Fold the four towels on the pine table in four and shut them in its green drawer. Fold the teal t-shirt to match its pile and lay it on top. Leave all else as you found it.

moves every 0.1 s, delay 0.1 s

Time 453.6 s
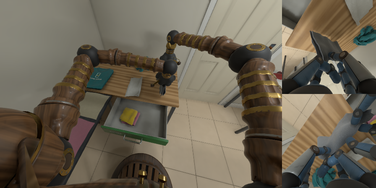C549 R552627424500600500403500524003t500497674i474500614m501519681r381500673e600545331 L544627393514582555403500524008t500509678i474500614m497482681r442500679e431558363 E511549

R500499498500501500500r508500503 L499499498
R499499495500503500500r508500503 L495500497500503500500
R498500492500506500500r508500503 L491500495500506500500
R496500488500510500500r508500503e503496497 L486500492500510500500
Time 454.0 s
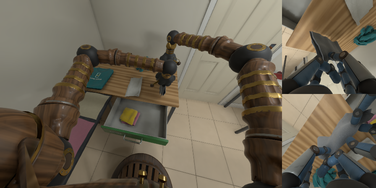C549 R551627423500600500404500527003t500497674i474500614m501519681r391500677e601545330 L543627393516582555404500527007t500509678i474500614m497482681r442500679e427558363 E511549

R496500485500513500500r508500503 L482501490500513500500
R496500484500514500500r508500502 L480501490500514500500e464498493
R495501483500514500500r508500502 L481501491500514500500m503509496
R496501483500514500500t500505497r508500502e506496497 L481501491500514500500
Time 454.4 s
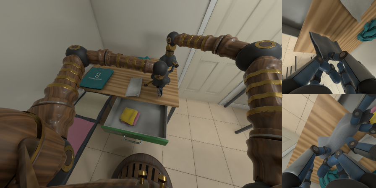C549 R550627417500600500411500545003t500497674i474500614m501519682r400500680e605540328 L536627389526582551411500545007t500508677i474500614m497481681r442500679e413556360 E511549

R496501483500514500500t500504498r508500502e506492496 L481501491500514499500
R495502482500514501500t500503499m498492496r508500502 L482502491499514499500
R495502482499514501500r508500501 L482502492499515500500
R496500482499514500500r508500501 L482501494500515500500m504509496
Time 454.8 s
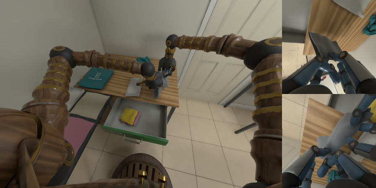C549 R548629409500600500423500563002t500498674i474500614m502520682r409500682e609538325 L528629385537582544422500563007t500507677i474500614m496481682r442500679e398557355 E511549

R495501481500514500500m498492497r508500501 L483502493500514500500
R494501481500514500500r508500501e503493496 L483501493500514500500
R494501481500514500500r508500501 L484501493500514500500
R494500481500514500500r508500501 L484501494499514500500
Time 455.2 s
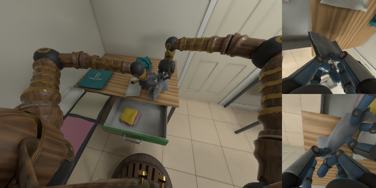C549 R545630402501600500438500579002t500498674i474500614m502520682r419500684e611534323 L521630382545582536438500579007t500506676i474500614m496480682r442500679e385556349 E511549

R494501480499514501500r507500500 L484501494499514500500m504509496
R494502480499514501500 L485502495500514500500
R494501480500514500500e500494498 L485502494500514500500
R493501480500514500500r503500499 L486502494499514500500
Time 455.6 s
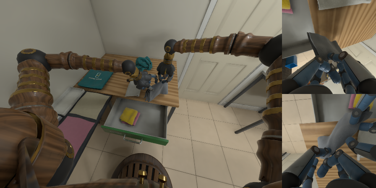C549 R542631393500600500457500590002t500498674i474500614m503520682r426500684e613530321 L514631380552582525456500590006t500505676i474500614m496480683r442500679e376555343 E511549

R492501479500513500500e503502499 L486501495499514500500
R492501479499513500500r503500499e507510500 L487501496500514500500e490501491
R492501480499514501500r503500499 L488501495500515500500e491504493
R492502480500514501500r503500499 L488501495500515500500
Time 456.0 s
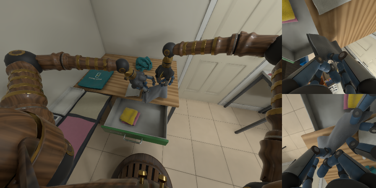C549 R539631385500600500477500597002t500498674i474500614m503520682r430500683e615530320 L508632378556582514476500597006t500505675i474500614m496479683r442500679e370555339 E511549

R491501479500514500500r503500499e503504500 L489501495500514500500m504509496
R490501479500514500500r503500499e506511501 L489501495500514500500
R490502479500514500500r503500499e503510502 L490502495500514500500
R490502479499514500500r503500499e499501501 L490503496499514500500
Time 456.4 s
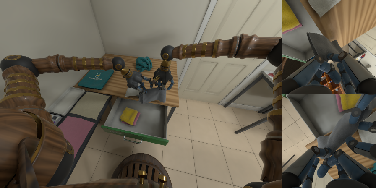C549 R535633376500600500498500600002t500498674i474500614m503520682r433500681e617532319 L503633376558582502498500600005t500504675i474500614m496479683r442500679e366561336 E511549

R490502480499514500500r503500499e496496501 L491503496500514501500
R491506483500512500500r503500499 L493506496500513500500
R493510486500510500500r503500499 L495510497500511500500
R496516490500506501500r503500499 L496516497
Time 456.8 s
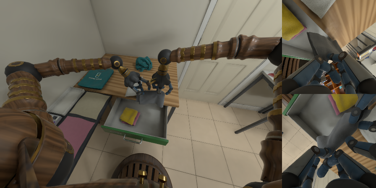C549 R530635369501600500518500598002t500498674i474500614m504520682r437500680e615530320 L499635374557581490518500598005t500503675i474500614m496479683r442500679e366568336 E511549

R499520494r503500499 L498520498500502501500e503512502
R500523497 L500523498e505513503
R501525498 L501525499e505514503
R501526498 L500526499e504514502
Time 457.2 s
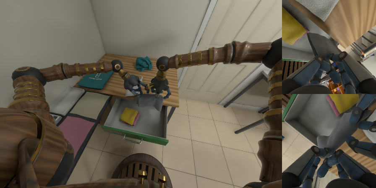C549 R529644367500600500522500598002t500498674i474500614m504520682r440500679e615536322 L498645374556582487522500598005t500503675i474500614m496479683r442500679e367574336 E511549

R500526499500500500500 L500526499e503515501
R500526499 L500526499e504516501
R501526499 L501526499e504516501
R501526499 L501526498e505517501
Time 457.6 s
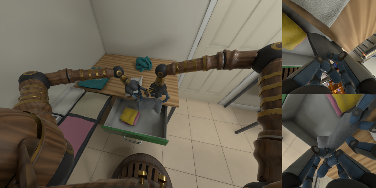C549 R529657367500600499522501598002t500498674i474500614m504520682r440500679e614543324 L498657374556582487522500598005t500503675i474500614m496479683r442500679e368580336 E511549

R501525499 L501525499e505516501
R501520498 L500520498e505514501
R501513498 L500514498e504510501
R501506498 L501507499e504505502
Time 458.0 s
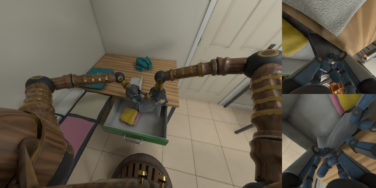C549 R529667367500600499522501598002t500498674i474500614m504520682r440500679e613549326 L498667373556582487522500598005t500503675i474500614m496479683r442500679e369585335 E511549

R501502499 L501501499
hold
hold
hold
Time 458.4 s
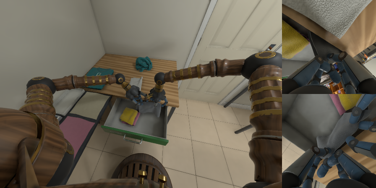C549 R529668367500600500522500598002t500498674i474500614m504520682r440500679e613550326 L498668374556582488521500598005t500503675i474500614m496479683r442500679e369586335 E511549

hold
hold
R502499499 L502499499
hold
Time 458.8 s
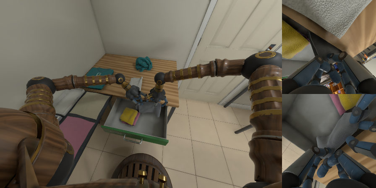C549 R529668367500600500522500598002t500498674i474500614m504520682r440500679e613550326 L498668374556582488521500598005t500503675i474500614m496479683r442500679e369586336 E511549

hold
hold
hold
hold
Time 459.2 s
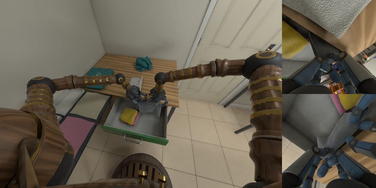C549 R530668367500600500522500598002t500498674i474500614m504520682r440500679e613550326 L499668374556582488521500598005t500503675i474500614m496479683r442500679e369586336 E511549

hold
hold
hold
hold
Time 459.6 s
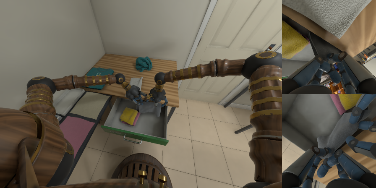C549 R529668367500600500522500598002t500498674i474500614m504520682r440500679e613550326 L499668374556582488521500598005t500503675i474500614m496479683r442500679e369586336 E511549

hold
hold
hold
hold
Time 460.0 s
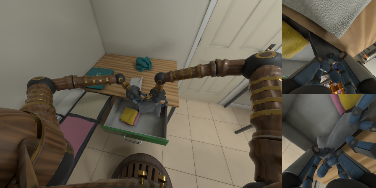C549 R530668367500600500522500598002t500498674i474500614m504520682r440500679e613550326 L499668374556582488521500598005t500503675i474500614m496479683r442500679e369586336 E511549

hold
hold
R501500499503500499500 L501499499503500500500
R501500500506500499500 L501500500506500499500
R501501499509500498500e498492500 L501501500509500498500
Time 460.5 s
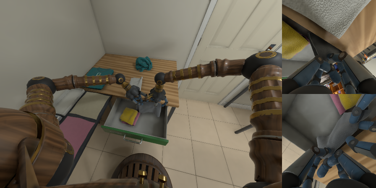C549 R530668367501600503521497598002t500498674i474500614m504520682r440500679e613549326 L499669374556582490521497598005t500503675i474500614m496479683r442500679e368586335 E511549

R501503499512500498500 L501503500511500498500
R501504498512500498500 L500504498512500498500
R501505496512500498500 L500505496512500498500e492503492
R499507491510500498500 L500506492511500498500
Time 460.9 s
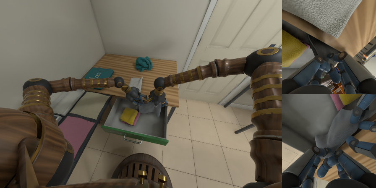C549 R530670368504598519521481596002t500498674i474500614m503520682r440500679e611546326 L499670374559581503521481596005t500503675i474500614m496479683r442500679e365586332 E511549

R498508487508500499500e493505504 L498508487508500498500
R497508485506500499500 L498508484506500499500
R497507483505500499500 L497507484505500499500
R497506482 L498506482503500499500
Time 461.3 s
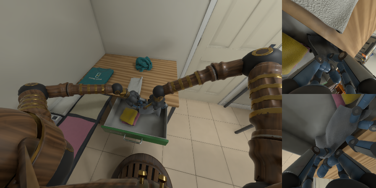C549 R529674363506595530521470593001t500499674i474500614m503520682r440500679e610548328 L498674370561578512521469593005t500503675i474500614m497479683r442500679e360591326 E511549

R498505482502500500500 L497505482502500500500
R498506482502500499500e497508503 L497505482502500500500
R497506483502500499500e494507504 L497506482
R497507483e494508504 L497507483
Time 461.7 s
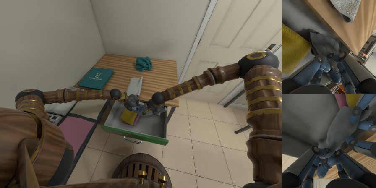C549 R527676355507594533520467592001t500499674i474500614m503520682r440500679e608552329 L497676362562577515520466592005t500503675i474500614m497479683r442500679e357596320 E511549

R497508484e497509503 L497508484
R497509484e497511503 L498509484
R498509484e499513502 L498509484
R498509485e498512502 L497509485
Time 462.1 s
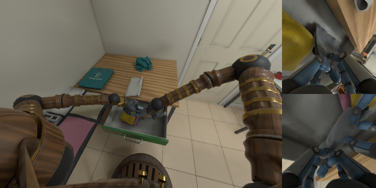C549 R526680349507594533520466592001t500499674i474500614m503520682r440500679e607557330 L495680356562577515520466592005t500503675i474500614m497479683r442500679e355601315 E511549

R497511484e496513503 L498510485
R497511486e496513503 L498510486
R498511486e496511503 L498511486
R498512486 L498512486
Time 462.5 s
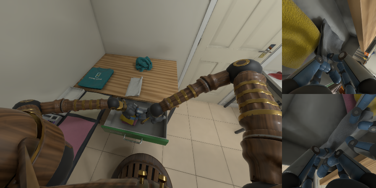C549 R525685343507594533520466592001t500499674i474500614m503520682r440500679e605562331 L494685350562577515520466592005t500503675i474500614m497479683r442500679e354605310 E511549

R498511486 L498511486
R498512486 L498512486
R498512487 L498512487
R498513488e495513502 L498513488
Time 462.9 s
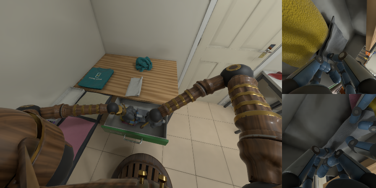C549 R523690337507594533520466592001t500499674i474500614m503520682r440500679e604569332 L493691344562577515520466592005t500503675i474500614m497479683r442500679e353610306 E511549

R498513488e496512502 L498512488
R499510490e498510501 L498510490
R499506492 L499507492
R500503495
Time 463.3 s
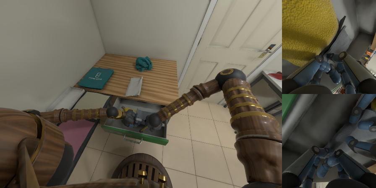C549 R523696333507594533520466592001t500499674i474500614m503520682r440500679e602573333 L492696340562577515520466592005t500503675i474500614m497479683r442500679e352613302 E511549

hold
hold
hold
hold
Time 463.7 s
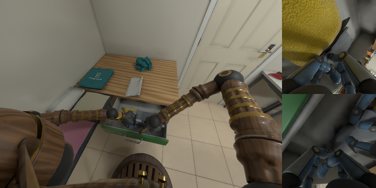C549 R522696332507594533520466592001t500499674i474500614m503520682r440500679e602574333 L492696339562577515520466592005t500503675i474500614m497479683r442500679e352613302 E511549

hold
Rt500496500m497503500
hold
Rt500495500m497503500
Rt500495500m498503500
Rt500495500m499503500
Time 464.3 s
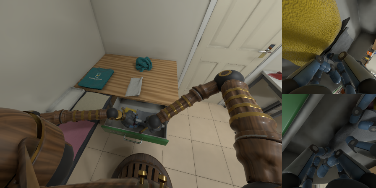C549 R523696332507594533520466592009t500494674i474500614m501523682r440500679e602574333 L492696339562577515520466592005t500503675i474500614m497479683r442500679e352613302 E511549

Rt500495500m500503500
Rt500494501m500503500
Rt500493502m500503500
Rt500491503m500503500
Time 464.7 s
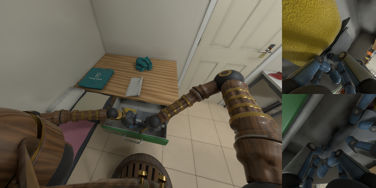C549 R523696332507594533520466592019t500487674i474500614m500526682r440500679e602574333 L492696339562577515520466592005t500503675i474500614m497479683r442500679e352613302 E511549

Rt500491503m500503500
Rt500491503m500503500
Rt500493503m500503500
Rm500503500
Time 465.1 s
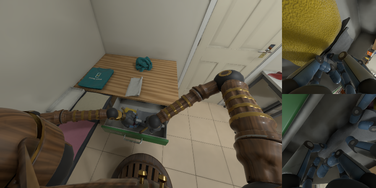C549 R523696332507594533520466592034t500476678i474500614m500529682r440500679e602574333 L492696339562577515520466592005t500503675i474500614m497479683r442500679e352613302 E511549

Rt500498501m500503500
Rt500499500m500503500 Lt500508503m503496500
Rm500503500 Lt500505500
Rm500503500 Lt500505500m502496500
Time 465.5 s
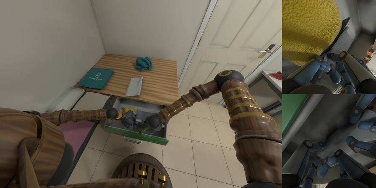C549 R523696332507594533520466592041t500473679i474500614m500533682r440500679e602574333 L492696339562577515520466592012t500508676i474500614m500477683r442500679e352613302 E511549

Rm500503500 Lt500506500m500496500
Lt500506500m500496500
Rm500501499 Lt500506500m500496500
Rm500500499 Lt500506500m500496500
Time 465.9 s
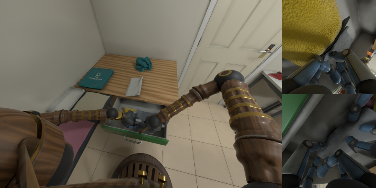C549 R523696332507594533520466592043t500473679i474500614m500536682r440500679e602574333 L492696339562577515521466592022t500514675i474500614m500472683r442500679e352613302 E511549

Rm500499499 Lt500507501m500496500
Rm500498499 Lt500508502
Rm500498499 Lt500509502m500498499
Rm500498499 Lt500510502m500500499
